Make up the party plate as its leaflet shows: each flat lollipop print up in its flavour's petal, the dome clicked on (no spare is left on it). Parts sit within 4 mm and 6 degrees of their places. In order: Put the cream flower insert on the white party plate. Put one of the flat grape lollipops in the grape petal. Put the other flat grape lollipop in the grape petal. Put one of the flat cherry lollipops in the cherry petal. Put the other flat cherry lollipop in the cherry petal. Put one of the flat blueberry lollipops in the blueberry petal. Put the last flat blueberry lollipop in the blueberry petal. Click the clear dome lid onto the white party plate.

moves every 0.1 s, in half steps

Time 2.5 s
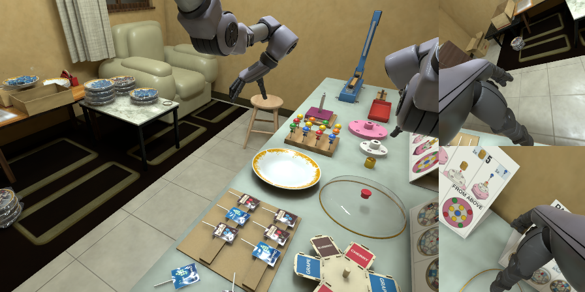C532 R641590405501600502589500455096t515488623i526605624m505606625r484606622l460602603e582538340 L528590476506600505600494495096t515512623i526395624m505394625r484394622l460398603e497526411

hold
B500502500
B502507500
B504515500
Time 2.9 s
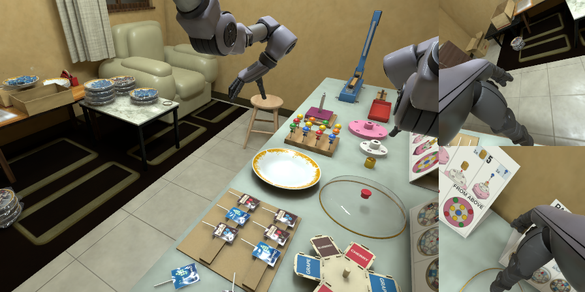C532 R639590406501600502589500455096t515488623i526605624m505606625r484606622l460602603e582538341 L527590477506600505600494495096t515512623i526395624m505394625r484394622l460398603e496526412

B505523500
B507530500
B508536501
B510543501
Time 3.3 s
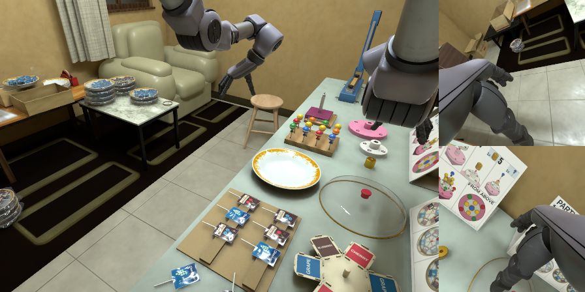C532 R629590417501600502589500455096t515488623i526605624m505606625r484606622l460602603e573538350 L517590487506600505600494495096t515512623i526395624m505394625r484394622l460398603e487526421

B511548500
B513553500
B514558501
B515563501
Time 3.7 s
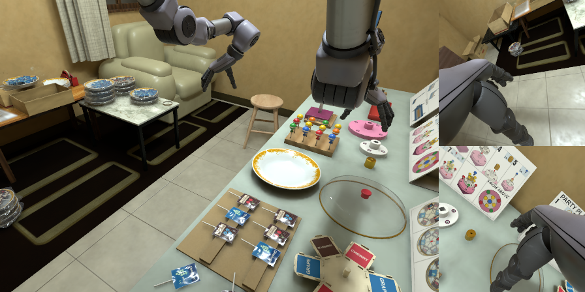C532 R611590435501600502589500455096t515488623i526605624m505606625r484606622l460602603e556538367 L499590505506600506600494495096t515512623i526395624m505394625r484394622l460398603e470526438

B515565500
B515568500
B516569501
B516569501
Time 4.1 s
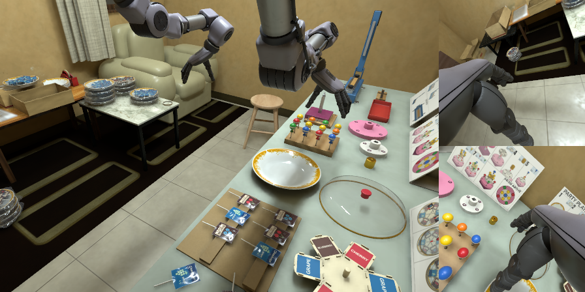C532 R589590457501600502589500455096t515488623i526605624m505606625r484606622l460602603e534538388 L477590527506600505600495495096t515512623i526395624m505394625r484394622l460398603e448526459

B516568501
B516568500
B515566500
B515565501
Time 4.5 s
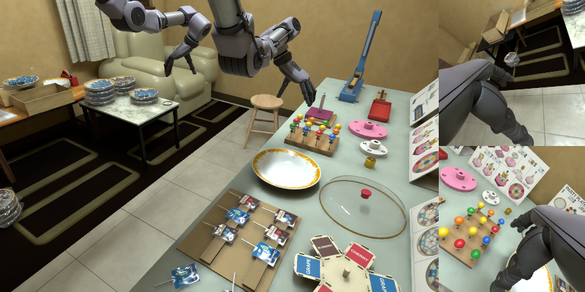C532 R571590476501600502589500455096t515488623i526605624m505606625r484606622l460602603e513538410 L458590546506600505600494495096t515512623i526395624m505394625r484394622l460398603e427526481

B514561501
B513555501
B512552500
B511546500
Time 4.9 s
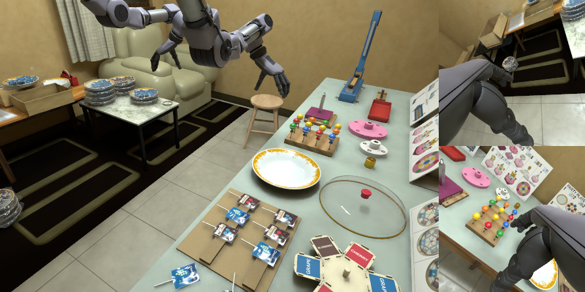C532 R550590496501600502590500456096t515488623i526605624m505606625r484606622l460602603e495538428 L437590566506600505600494496096t515512623i526395624m505394625r484394622l460398603e408526499

B510540500
B508534500
B506528500
B505521501
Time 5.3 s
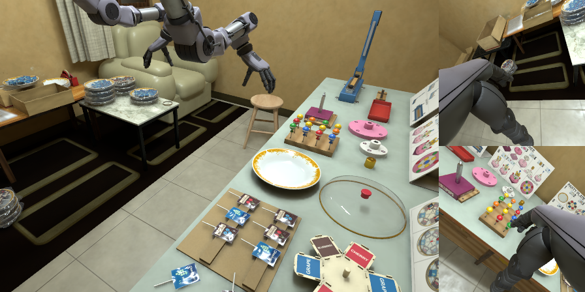C532 R540590506501600502590500456096t515488623i526605624m505606625r484606622l460602603e483538440 L427590576506600505600494496096t515512623i526395624m505394625r484394622l460398603e397526510

B503512501
B501505500
hold
hold
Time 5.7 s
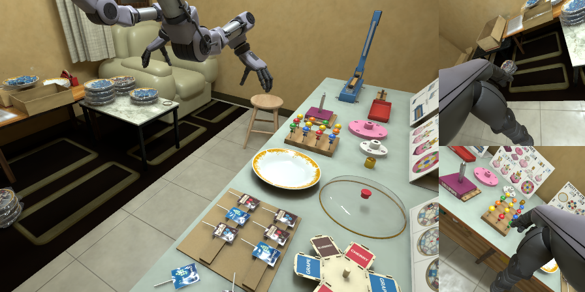C532 R538590508501600502590500456096t515488623i526605624m505606625r484606622l460602603e481538442 L425590577506600505600494496096t515512623i526395624m505394625r484394622l460398603e394526513

hold
hold
hold
R501500486502500496500t500503501i500497501m500497500r500497500l500498501
R501502466505498490500t500506501i499494501m500493500r501494500l501495502
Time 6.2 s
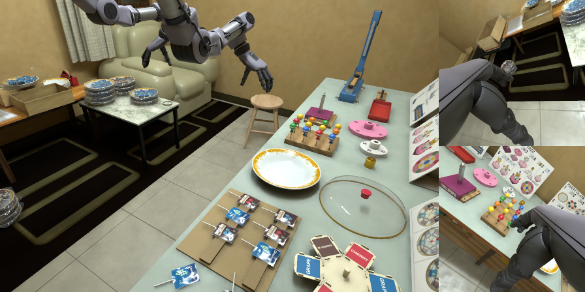C532 R539589506503600503590498456096t515489624i526604625m505605625r484604622l461601604e480538441 L426590578506600505600494496096t515512623i526395624m505394625r484394622l460398603e395526513

R505508434505496484500t500509501i499491501m500491500r501491500l501493503
R509512408504494478500t500510500i499490500m500490500r501490500l501494503
R514518393498492476500t500510500i499490500m500489500r501489500l501495503
R517522385494490477500t500511500i499490500m500489500r501489500l502493503
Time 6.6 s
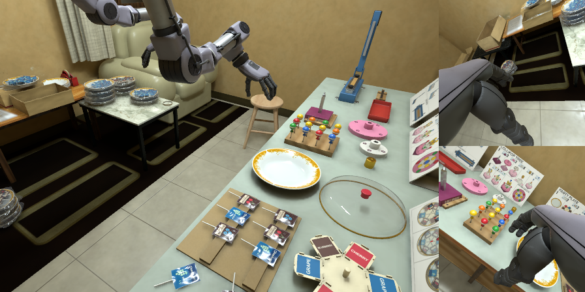C532 R542593486519598504591484461074t515502624i524590626m505591625r485591622l462593608e475546421 L425590577506600505600494496096t515512623i526395624m505394625r484394622l460398603e395526513

R522522379488488479500t500511500i499490500m500489500r501489500l502493502
R521522381484488479500t500511500i499490500m500489500r501490500l502492501
R519522383481486480500t500511500i499490500m500489500r501490500l502491500
R517522385479484482500t500510500i499489500m500489500r501490500l502491500
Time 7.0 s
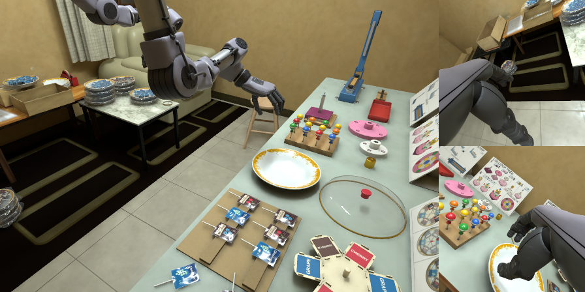C532 R546597459533594495590467473047t515516624i523577626m505577625r486578622l465581609e474548395 L425590577506600505600494496096t515512623i526395624m505394625r484394622l460398603e395526513

R517520385477482484500t500510500i499493500m500493500r501490500l502491500
R517520383473480486500t500507500i500495500m500495500r500495500
R517520383471480488500t500502500i500496500m500496500r500496500l501495500
R515520385471480490500t500499500i500498500m500499500l501495500
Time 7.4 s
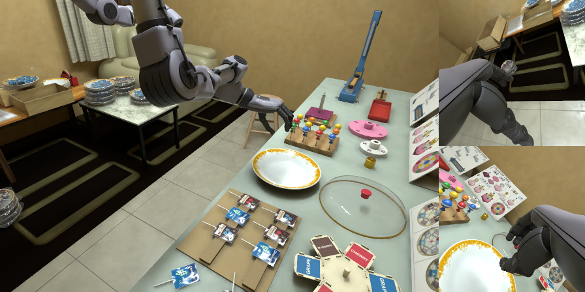C532 R551601433544588482589454495032t515523624i523570626m505570625r487570622l467573609e476542373 L425590577506600505600494496096t515512623i526395624m505394625r484394622l460398603e395526513

R515520381468478493500t500505499i500495499m500498500
R515520381466476495500t500501500i500499500m500499500l500499500
R515518385466476495500t500502500i500499500l500499500
R513518383466476497500t500499500i500502500
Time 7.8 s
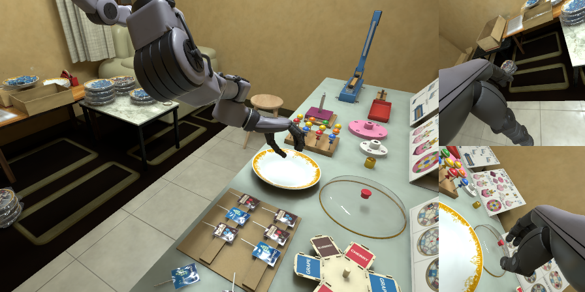C532 R554605407552580470585453523029t515525624i522568626m505569625r487569622l467570609e480530356 L425590577506600505600494496096t515512623i526395624m505394625r484394622l460398603e395526513

R513518381466476501500i500501500
R515516383464476503500
R515514383464478503500
R515512385465478505500
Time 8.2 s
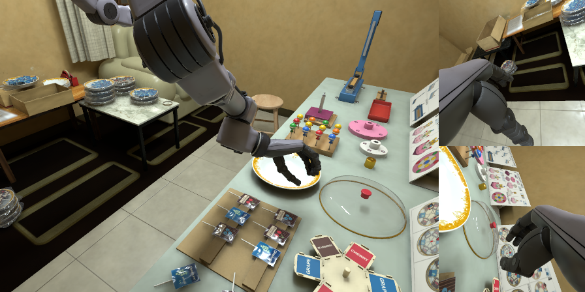C532 R558608381557571459579465550030t515525624i522569626m505569625r487569622l467570609e484518344 L425590577506600505600494496096t515512623i526395624m505394625r484394622l460398603e395526513

R515512381465480507500
R515510381467482509500
R513508383467484511500
R515508381467486511500
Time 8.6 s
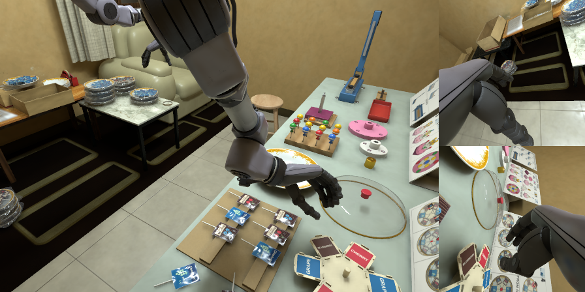C532 R561610354558564450573486567030t515524624i522569626m505569625r487569622l467570609e489507339 L425590577506600505600494496096t515512623i526395624m505394625r484394622l460398603e394526513

R517510389473492510500
R516514399477498508500
R514514425486502505500
R510512455492504501500
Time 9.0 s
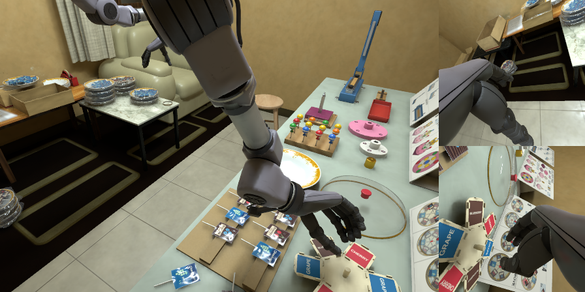C532 R565613334556559442572499569030t515524624i522569626m505569625r487569622l467570609e489507338 L425590577506600505600494496096t515512623i526395624m505394625r484394622l460398603e394526513

R504508480496504502500
hold
hold
hold
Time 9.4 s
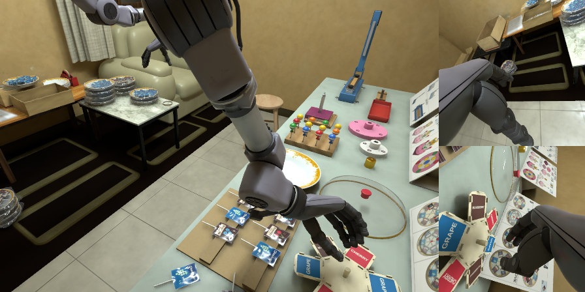C532 R565613333555559441573500568030t515524624i522569626m505569625r487569622l467570609e489508339 L425590577506600505600494496096t515512623i526395624m505394625r484394622l460398603e394526513

R506510498500500498500
R514522497
R518538495502500498500
R521550494500500498500
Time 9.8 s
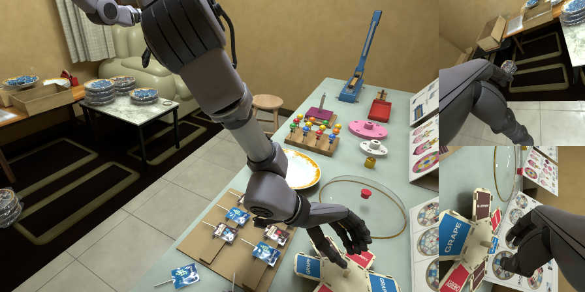C532 R568619332556558441573499568030t515524624i522569626m505569625r487569622l467570609e487514343 L426590577506600505600494496096t515512623i526395624m505394625r484394622l460398603e395526513

R514554495
R506544498
R502532498
R500520500
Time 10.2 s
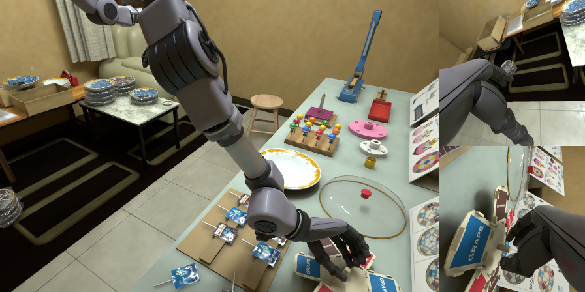C532 R570628331556558441573499568030t515524624i522569626m505569625r487569622l467570609e486528356 L425590577506600506600494496096t515512623i526395624m505394625r484394622l460398603e395526513

R500510500500500502500
hold
hold
hold
Rt500501500i500498500m500498500r500498500l500498500
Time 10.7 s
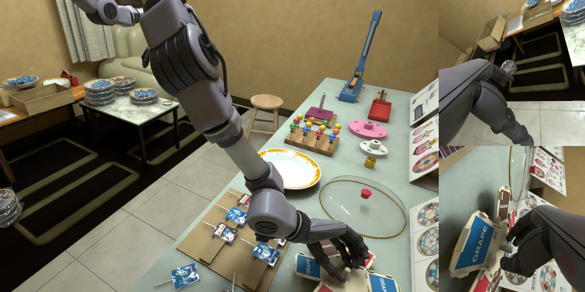C532 R570629331555559441573500568030t515524624i522569626m505569625r487569622l467570609e486529358 L425590577506600505600494496096t515512623i526395624m505394625r484394622l460398603e395526513

R500500500t500504500i499494500m500495500r500495500l501495500
Rm500495500r500495500l501495500
Rt500504501i499494500m500495500r500495500l501495500
Rt500503501i499494500m500495500r500495500l501495500
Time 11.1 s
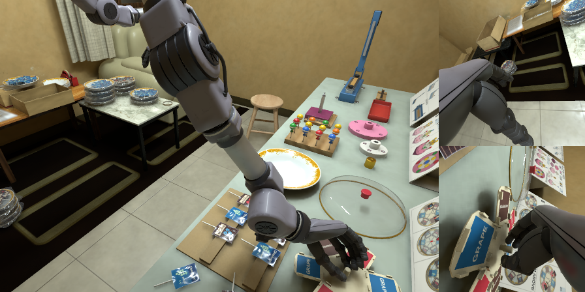C532 R570629331555559441573500568020t515528624i522563626m505563625r488564622l468564609e486529358 L425590577506600505600494496096t515512623i526395624m505394625r484394622l460398603e395526513

Rt500504500i499494500m500495500r500495500l501495500
Rt500506500i499494500m500495500r500494500l501495500
Rt500506500i499493500m500495500r500494500l501495500
Rt500505500i499493500m500495500r501494500l501495500
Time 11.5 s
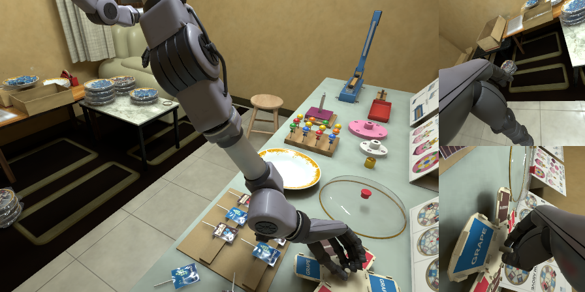C532 R570629331555559441573500568009t515533625i521557626m505557626r488557622l470558609e486529358 L425590577506600505600494496096t515512623i526395624m505394625r484394622l460398603e394526513

Rt500500499i500498499m500495500r501494500l501495500
Rt500505498i500495498m500499499r500495500l501495500
Rt501513496i499493497m500499498r500495500l501494500
Rt502520494i499490496m500498498
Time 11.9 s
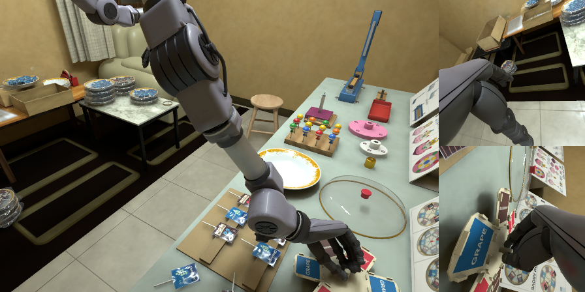C532 R570629331555559441573500568008t515532625i521555626m505555625r489550622l471552610e486529358 L425590577506600505600494496096t515512623i526395624m505394625r484394622l460398603e395526513

Rt502522493i499487496m500496498
R500498500m500495498
R500492500500500498500t503519494i499486495
R502484500
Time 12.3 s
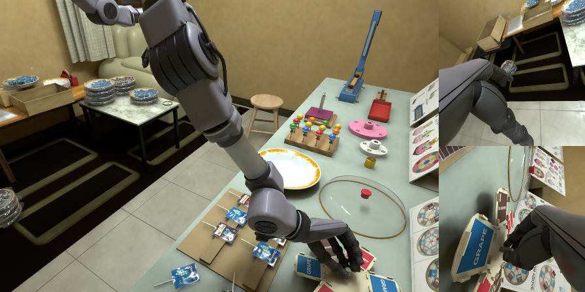C532 R570628331556558441573499568006t514535625i521555627m505556626r489548622l472549610e486528356 L425590577506600505600494496096t515512623i526395624m505394625r484394622l460398603e394526513

R503470510500502498500m500494497
R504458526
R498458554500504500500
R490464575500506502500
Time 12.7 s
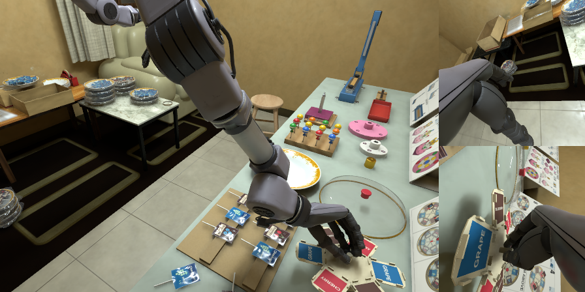C532 R570621335556558440574498567006t514535625i521555627m505556625r489548622l472549610e488518347 L426590577506600505600494496096t515512623i526395624m505394625r484394622l460398603e395526513

R487472589500506502500
R486478595500506502500
R488484597500508502500
R488486597500508500500
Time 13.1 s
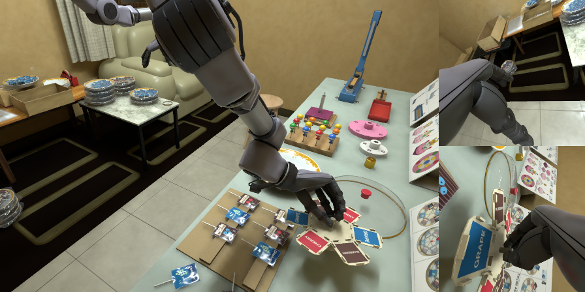C532 R567615355552558437577499564006t514535625i521555627m505556625r489548622l472549610e491514345 L425590577506600505600494496096t515512623i526395624m505394625r484394622l460398603e395526513

R488488599502508500500
R488492599500508500500
R490494600500508500500
R490496600500508500500
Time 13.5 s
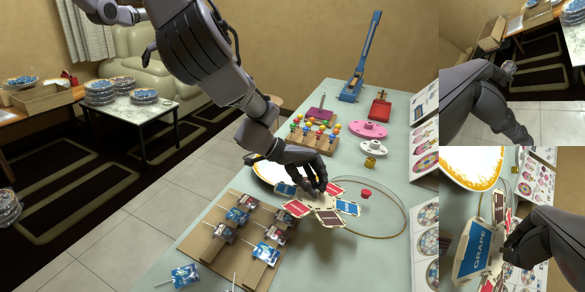C532 R564613379547558434582499558006t514535625i521555627m505556625r489548622l472549610e490522352 L425590577506600505600494496096t515512623i526395624m505394625r484394622l460398603e395526513

R490498598500506500500
R490500598500506500500
R490504600500508500500t505519493
R490506600500508500500
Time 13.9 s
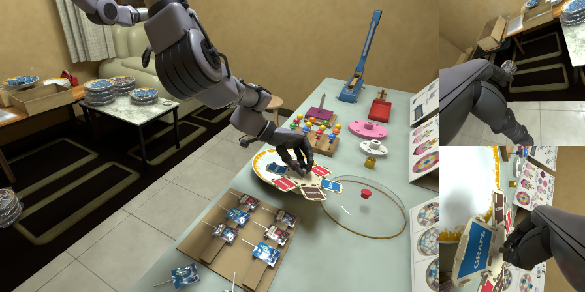C532 R562613398544558432584499554006t514535625i521555627m505556625r489548622l472549610e486533364 L425590577506600505600494496096t515512623i526395624m505394625r484394622l460398603e395526513

R490510600502506500500
R490516596500506500500
R491524588500506500500
R492532580500506500500
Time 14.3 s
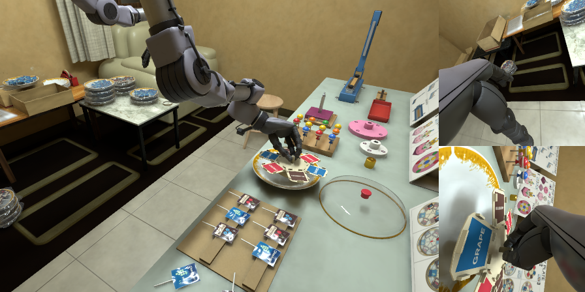C532 R559617421540559429587499549006t515535625i521555627m505556625r489548622l472549610e481543384 L425590577506600506600494496096t515512623i526395624m505394625r484394622l460398603e395526513

R494530556500504500500
R495524532
R497514512
hold
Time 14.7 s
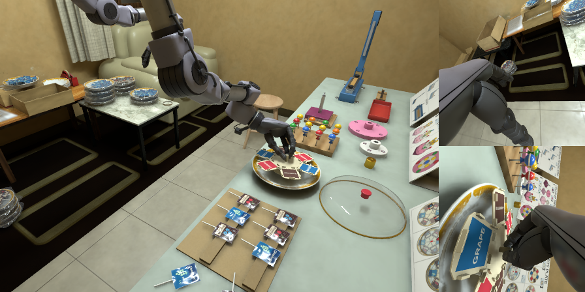C532 R558622430538558428588499547006t515535625i521555627m505556625r489548622l472549610e480546395 L425590577506600505600494496096t515512623i526395624m505394625r484394622l460398603e394526513

hold
hold
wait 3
R500500498
hold
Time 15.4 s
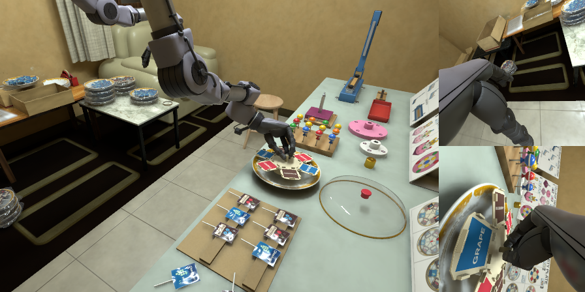C532 R558622429538559429588499547006t515535625i521555627m505556625r489548622l472549610e480546395 L425590577506600505600494496096t515512623i526395624m505394625r484394622l460398603e395526513

hold
Rt503518494i499485494
R502498500t502514496i499489496m500495498
R502490500t501505499i500496499m500498499
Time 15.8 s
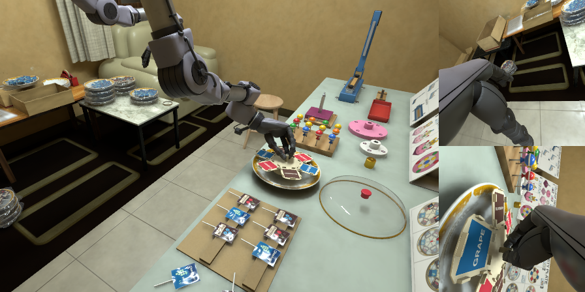C532 R558622429539559429588499547006t515534625i521555627m505556625r489548622l472549610e480546395 L425590577506600505600494496096t515512623i526395624m505394625r484394622l460398603e394526513

R500480500t501500500i500501500m500501500
R500466500t501500500i500501500r500501500l500501500
R500456500i500501500m500501500r500502500l500502500
R500462498t500499500i500501500m500501500r500502500
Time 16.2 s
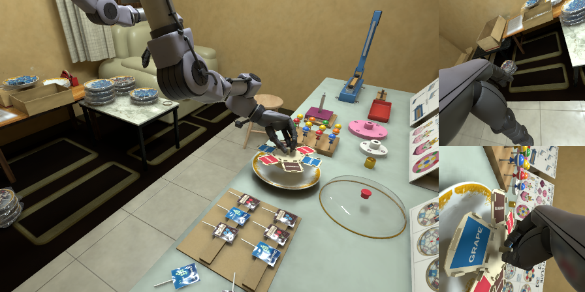C532 R558614429539559429588499547010t515533625i521557627m505557626r489549622l471550609e480545390 L426590577506600505600494496096t515512623i526395624m505394625r484394622l460398603e395526513

R500474500t500497499i500503499m500503499r500504500l499504500
R498488500t500494499i501510500m500506500r499507500l499506500
Rt500492499i501513500m500509500r499514500l497516501
R500500500t500492500i501509499m500509500r498517500l496517500
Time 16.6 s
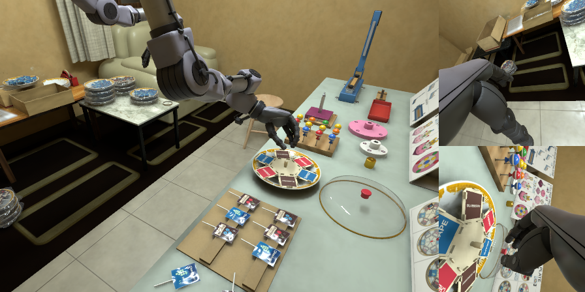C532 R558612429539559429588499547022t515528624i522566627m505563625r488557622l470558610e481544388 L425590577506600505600494496096t515512623i526395624m505394625r484394622l460398603e395526513

Rt500496500r499512500
Rt500499500i500500499l499505499
Rt500501500
R500506498
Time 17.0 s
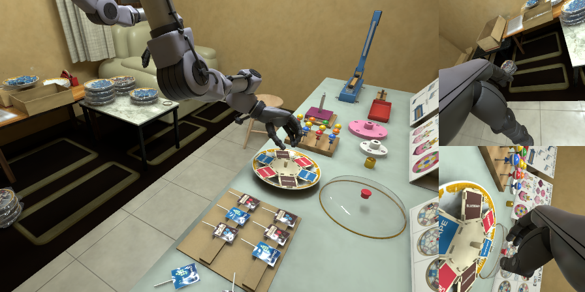C532 R558612429539559429588499547030t515524624i522569625m505569625r487569622l467570609e481545388 L425590577506600505600494496096t515512623i526395624m505394625r484394622l460398603e394526513

R500516496
R498532494
R496548494500502502500
R497554492
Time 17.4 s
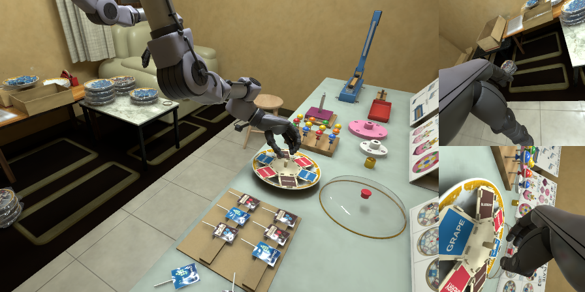C532 R558620428537559428589500546030t515525624i522569625m505569625r487569622l467570609e480545391 L425590577506600505600494496096t515512623i526395624m505394625r484394622l460398603e395526513

R498548496
R498536498
R500524500
R500512500
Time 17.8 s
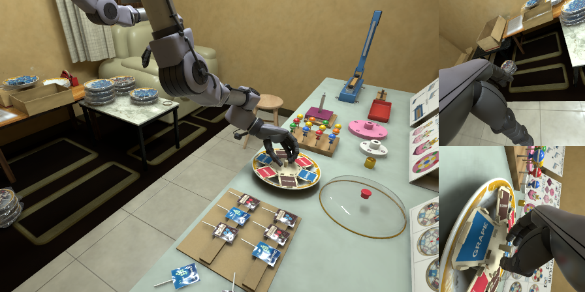C532 R558627427537559428589500546030t515525624i522569625m505569625r487569622l467570609e480546397 L425590577506600505600494496096t515512623i526395624m505394625r484394622l460398603e394526513

R500504500
hold
R500500500
hold
Rt500503500i500496500m500497500r500496500l501497500
Rt500505500i500495500m500496500r501494500l501495500
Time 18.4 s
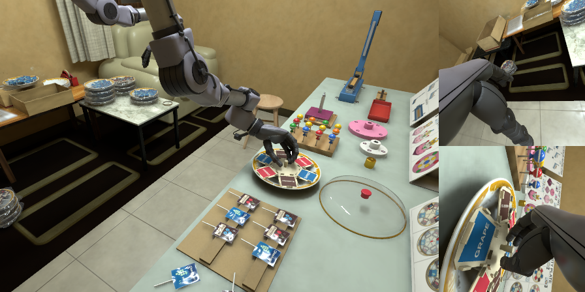C532 R557627427537559428589500546026t515526624i522567625m505568625r487567622l467568609e480546397 L425590577506600505600494496096t515512623i526395624m505394625r484394622l460398603e395526513

Ri499495500m500496500
Rt500504500i499495500m500495500r501494500l501495500
Rt500504500i499495500m500496500r501494500l501495500
Ri499494500m500495500r501494500l501495500
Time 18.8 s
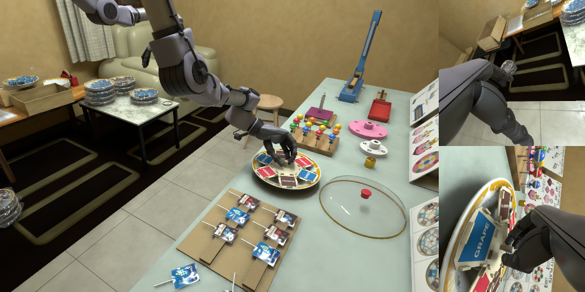C532 R558627427537559428589500546015t515532624i522561626m505562625r488559622l469562609e480546397 L425590577506600505600494496096t515512623i526395624m505394625r484394622l460398603e395526513

Rt500504500i499494500m500495500r501494500l501495500
Rt500504500i499494500m500495500r501494500l501495500
Rt500504500i500495500m500495500r500494499l501495500
Rt500499500i500499499m500495500l501495500
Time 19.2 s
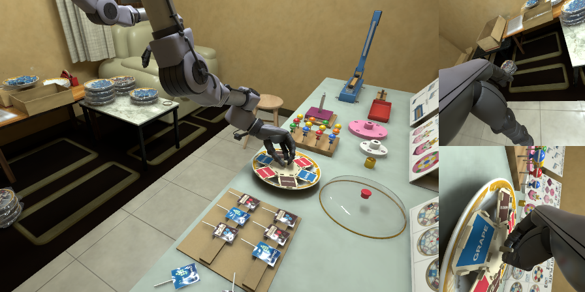C532 R558627427537559428589500546008t515533625i521556627m505556626r489552622l470556609e480546397 L425590577506600505600494496096t515512623i526395624m505394625r484394622l460398603e394526513

Rm500497500l501496500
Rt501509498i499493498m500499499r500498500l501496500
Rt501517495i499490497m500499498
hold
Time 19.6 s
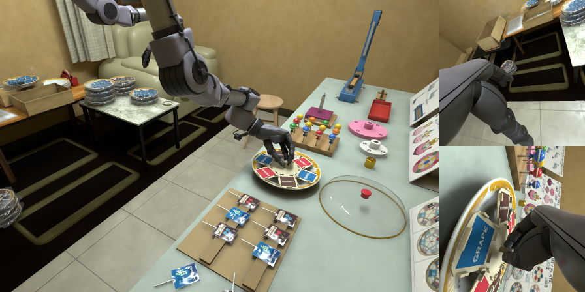C532 R558627427537559428589500546007t515534625i521555626m505556625r489549621l471551609e480546397 L425590577506600505600494496096t515512623i526395624m505394625r484394622l460398603e395526513

Rt501514496m500497499l500499500
Rt502513496m500497499
hold
hold
R500500502500498500500
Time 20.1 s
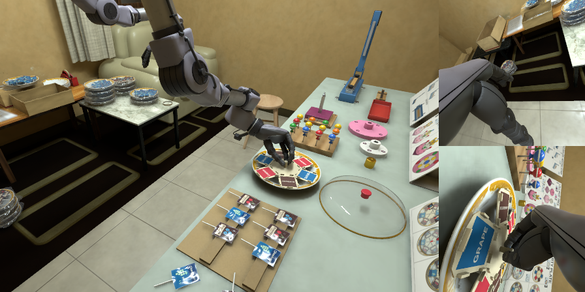C532 R558627427537559428589500546007t515534625i521555626m505556625r489549621l471550609e480546397 L425590577506600505600494496096t515512623i526395624m505394625r484394622l460398603e395526513

R502500504
R502500506500498500500
R501500508500496500500
R501500508500496500500
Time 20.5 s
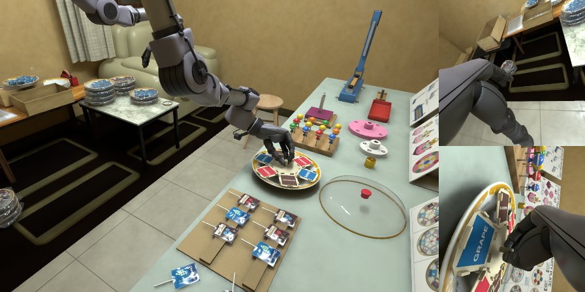C532 R558627429539559429587500549007t515534625i521555626m505556625r489549621l471550609e480546397 L425590577506600505600494496096t515512623i526395624m505394625r484394622l460398603e395526513

hold
hold
hold
Rt502510497i499493498m500498499
Rt501503499i500498499m500499499
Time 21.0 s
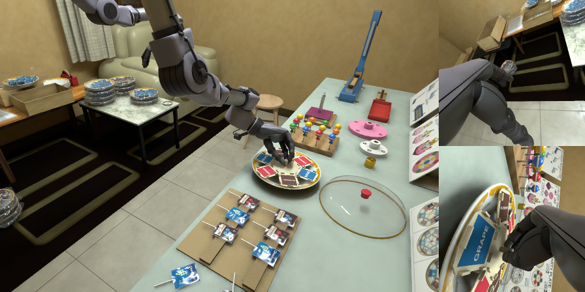C532 R558627429540559429587500549007t515534625i521555626m505556625r489549621l471550609e480546397 L425590577506600505600494496096t515512623i526395624m505394625r484394622l460398603e395526513

Rt500499500i500500499m500501500
Ri500501500r500501500l500501500
Ri500501500m500501500r500502500l500502500
Rt500499500i500501500m500502500r500502500
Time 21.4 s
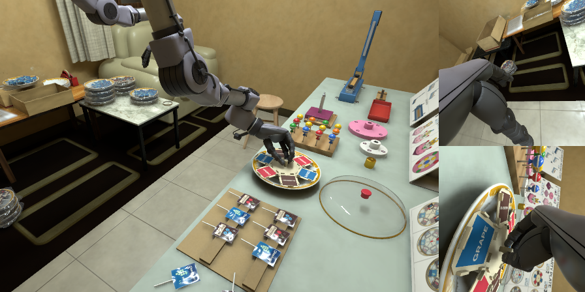C532 R558627429540559429587500549010t515532625i521557626m505557625r489550621l471552609e480546397 L425590577506600505600494496096t515512623i526395624m505394625r484394622l460398603e395526513

Rt500497500i500503500m500503500r500504500l499504500
Rt500494500i501508500m500507500r499508500l499504500
Rt500492500i501511500m500509500r499515501l497513500
Rt500492500i501510500m500510500r499511500l497516500
